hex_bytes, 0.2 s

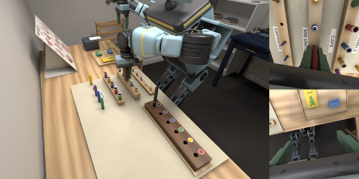R -73 289 1034, 0 100 0, -47 0 88, 110. L -30 454 669, -1 100 1, -96 -1 -28, 14. Base. Camera 534, 1 63 78, 100 -2 0

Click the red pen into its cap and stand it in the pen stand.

80080080080080080000080D80E6887FD7FF81CFF1800800800
